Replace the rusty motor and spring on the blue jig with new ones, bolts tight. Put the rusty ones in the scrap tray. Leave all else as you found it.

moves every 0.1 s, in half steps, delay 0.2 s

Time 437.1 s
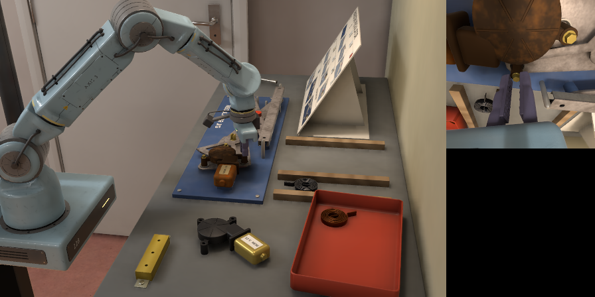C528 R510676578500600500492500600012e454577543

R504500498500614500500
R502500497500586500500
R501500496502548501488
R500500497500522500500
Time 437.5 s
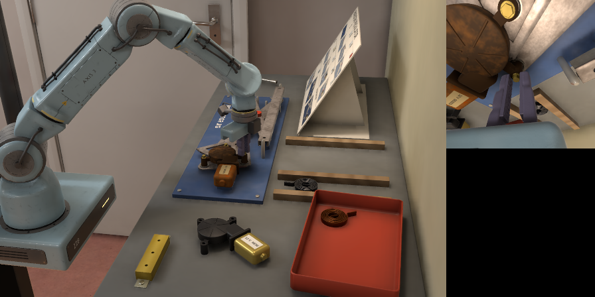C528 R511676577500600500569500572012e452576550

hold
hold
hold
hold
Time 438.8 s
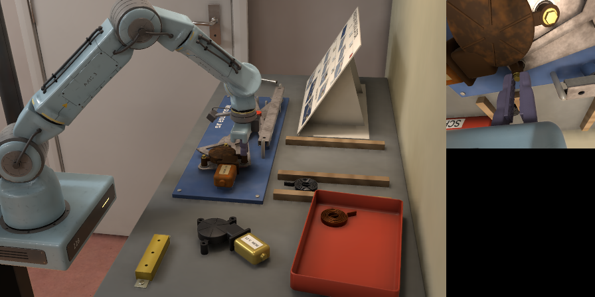C528 R510676577500600500499500600008e454576543

R497500498500388500500
R497500498499390502500
R498500496499390502500
R498500496500392500500
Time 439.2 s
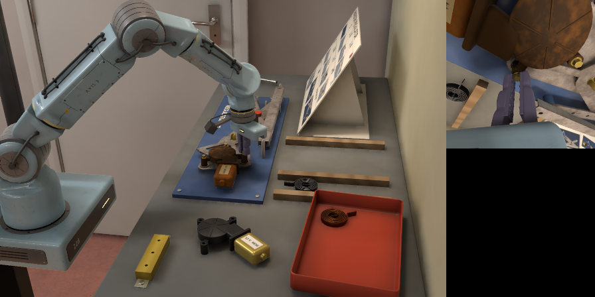C528 R510676577500600500424500565008e456579535

R501500496500394500500
R501500496500394500500
R501500496498396499500
R502500497498406499500
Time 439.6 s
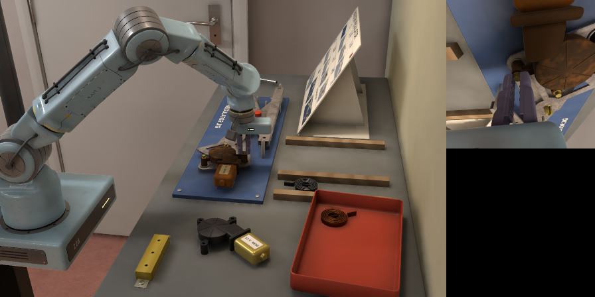C528 R509676576500600500401500489008e459581529

R502500497500444500500
R501500498500482500510
R501500498500498500504
R500500500500512500500
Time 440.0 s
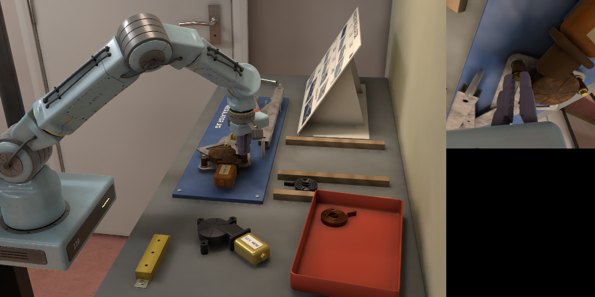C528 R509676576500600500421500439008e460583526

R498502503500550500500e497496508
R496500505500586500500
R496500505500602500500
R499498504500606500500
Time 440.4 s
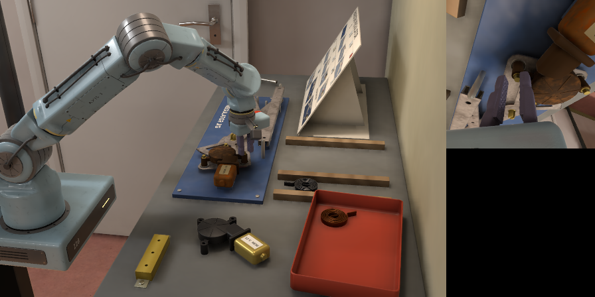C528 R509676576500600500412500452018e459582527

R501500506500606500500
R502500507500608500500
R501500506500608500500
R503500502500608500500
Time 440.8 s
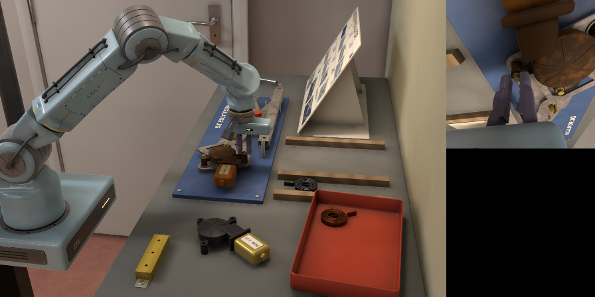C528 R509676577500600500404500528012e457579533

R506500502500610500500e493494528
R506500502500612500500
R504500501500614500500
R504500501500614500500
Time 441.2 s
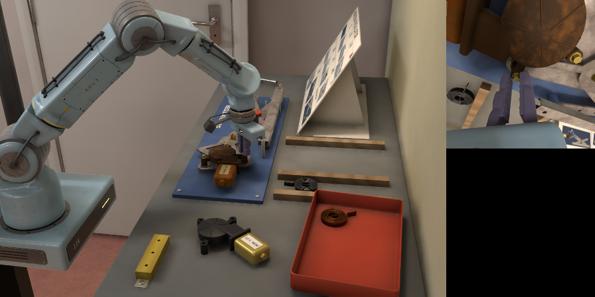C528 R510676578500600500467500594012e454577541

R506500499500616500500
R505500497500616500500
R502500497500592500500
R500500497500556500500
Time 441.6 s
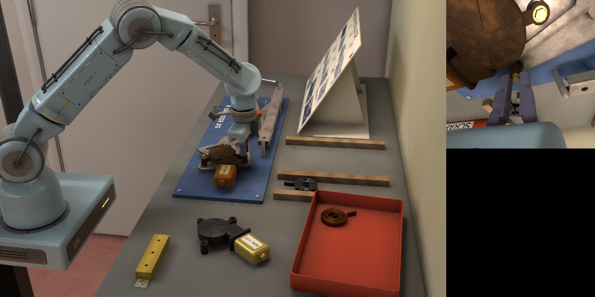C528 R511676578500600500541500591012e452576548

R500500497500526500488
R500500500502508501500
hold
hold
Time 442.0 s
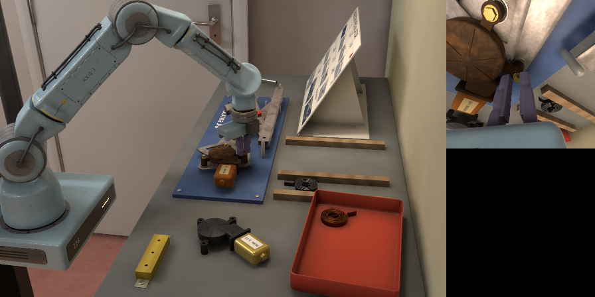C528 R511676577500600500579500562009e451576552

hold
hold
R500500500500474500500
R499500502500426500500
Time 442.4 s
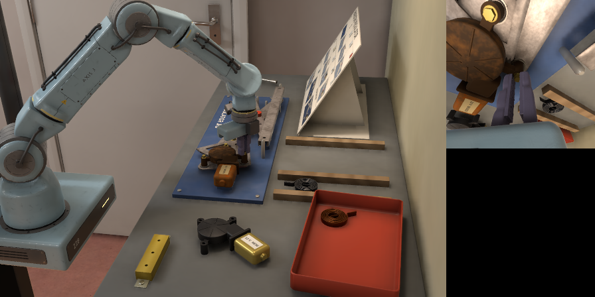C528 R511676577499600500579500561008e451576552

R499500502500392500500
R497500500500382500500e514506460
R497500500500384500500
R497500500500386500500
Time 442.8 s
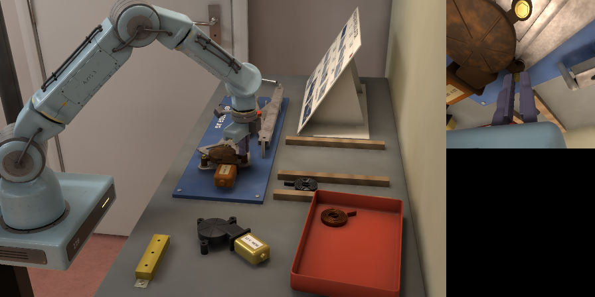C528 R511676577499600500542500591008e452576548

R498500499500388500500
R498500499500386500500
R498500499500388500500
R500500497500390500500
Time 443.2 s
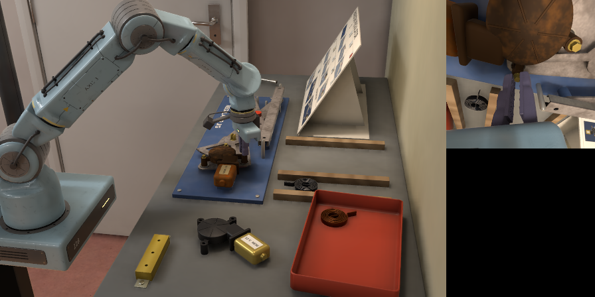C528 R510676577499600500457500590008e455577540

R500500497500392500500e514512463
R500500497500392500500
R501500498500394500500
R501500498500396500500
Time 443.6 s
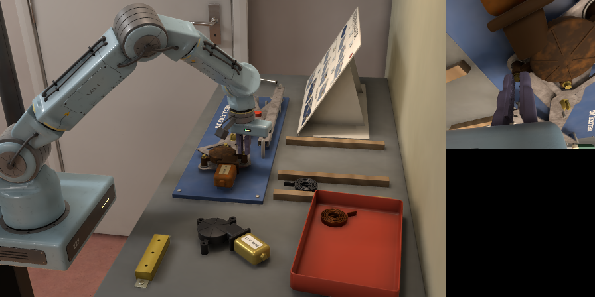C528 R509676577500600500404500529008e457580533

R502500497500396500500
R501500498500424500500
R500500500500466500510
R500500500500492500504
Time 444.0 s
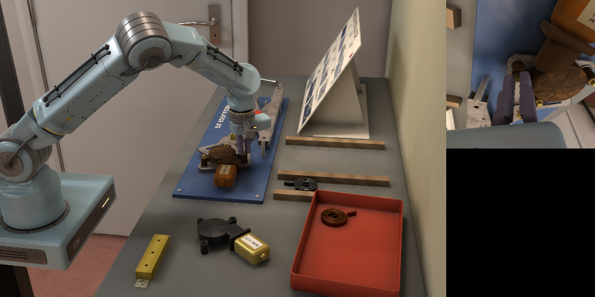C528 R510676576500600500416500445008e460583526

hold
R499500502500528500500
R498500503500570500500
R496500505500596500500
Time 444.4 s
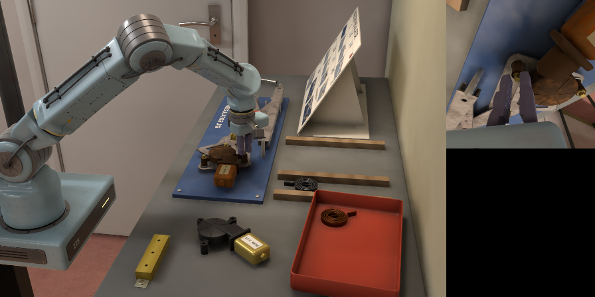C528 R510676576500600500419500441012e460582526

R498500506500606500500e490488523
R499500504500606500500
R500500503500606500500
R502498507500608500500
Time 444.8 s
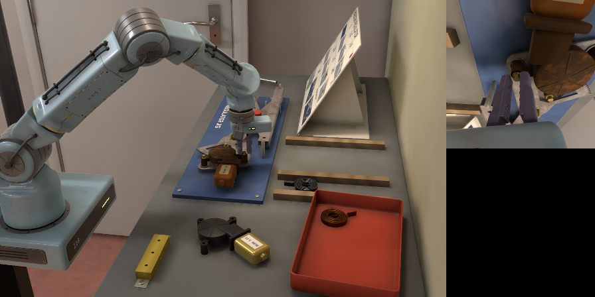C528 R509676577500600500400500498012e458580530

R503498505500610500500
R505500504500610500500
R505500504500612500500
R504500501500612500500
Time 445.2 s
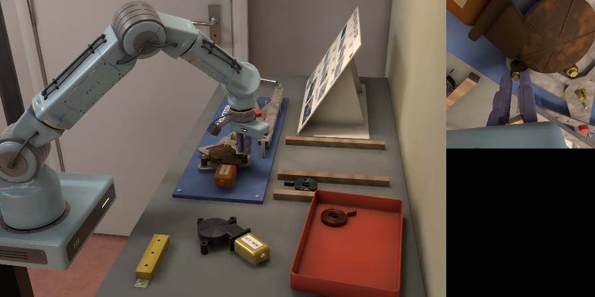C528 R509676577499600500430500572012e456578537

R506500499500614500500
R506500499500616500500
R504500498500614500500e491498528
R502500497500608500500
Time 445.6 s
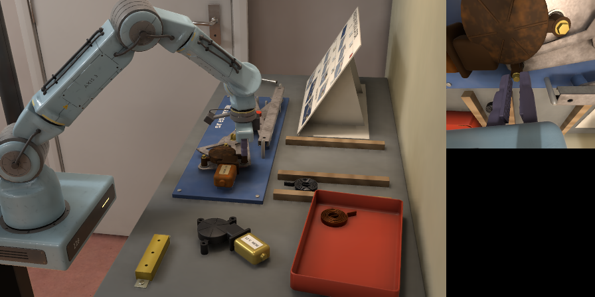C528 R511676578500600500520500598012e453576547

R502500497500576500500
R501500498500538500488
R500500497500516500500
hold
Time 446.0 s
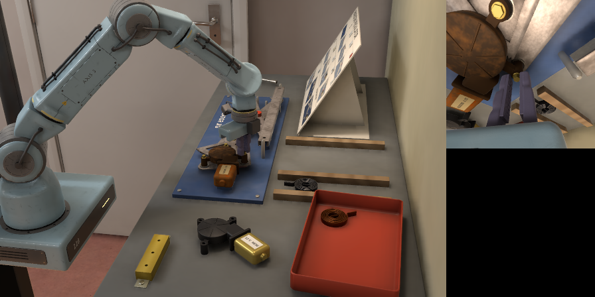C528 R511676577500600500577500564012e451576551

hold
hold
hold
hold
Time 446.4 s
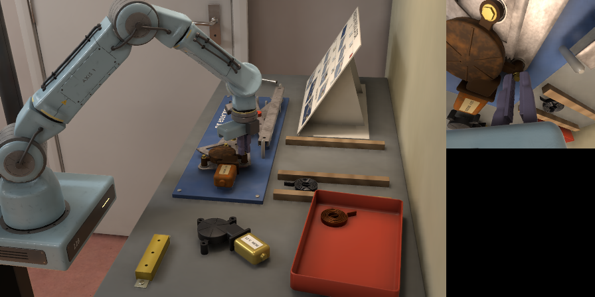C528 R511676577500600500579500561008e451576551

hold
R499500502500450500500
R498500503500400500500
R496500502500382500500
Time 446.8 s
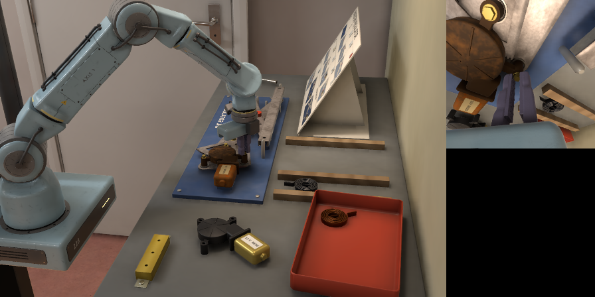C528 R511676577500600500576500565008e451576551

R496500502500382500500
R494500501500384500500
R496500499500388500500
R496500499500388500500
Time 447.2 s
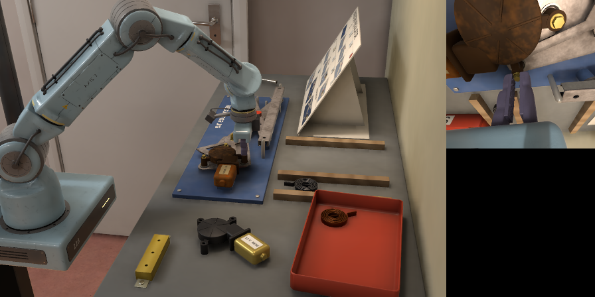C528 R510676577500600500488500599008e454577542

R497500498500388500500e514510463
R497500498500390500500
R498500496500392500500
R498500496500394500500
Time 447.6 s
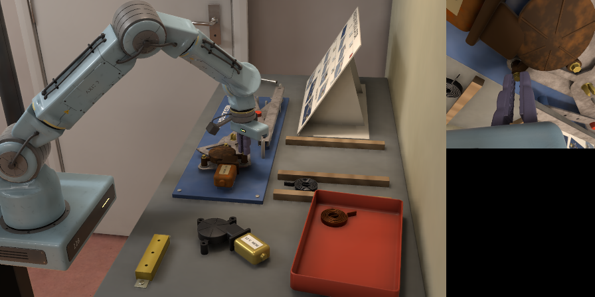C528 R510676577500600500417500556008e456579535

R501500496500394500500
R501500496500394500500
R502500497500394500500
R502500497500406500500e514520465
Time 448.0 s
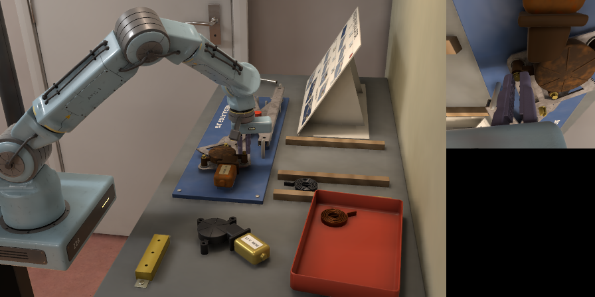C528 R509675576500600500402500479008e459581529

R502500497500446500500
R501500498500482500510
R501500498500498500504
R500502500500512500500
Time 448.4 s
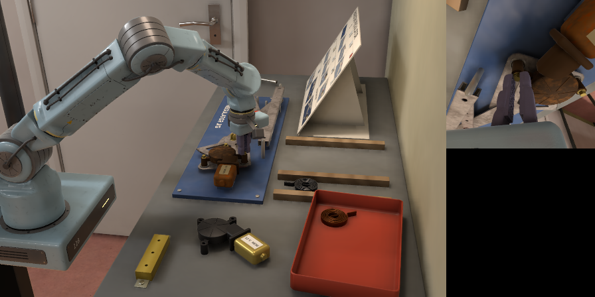C528 R509675576500600500421500438008e461584524

R498500503500550500500e487482526
R496500505500586500500
R496500505500604500500
R499500504500608500500
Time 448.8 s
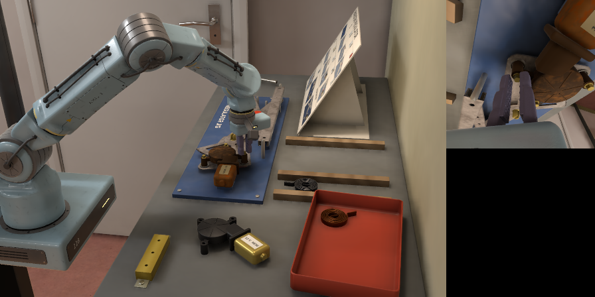C528 R509675576500600500408500460012e460582526

R501498506500610500500
R502498507498610499500
R502500504500610500500
R503500505500612500500
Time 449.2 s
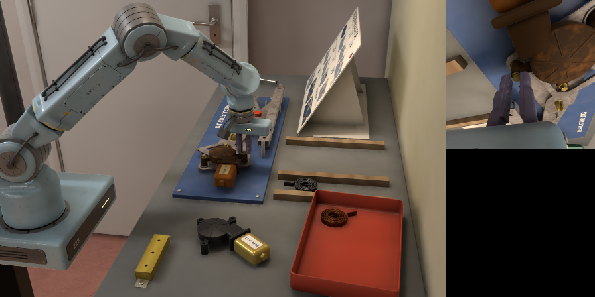C528 R509675577500600500408500540012e457579534

R506500502500614500500
R506500502500616500500
R504500501500614500500
R504500501500614500500
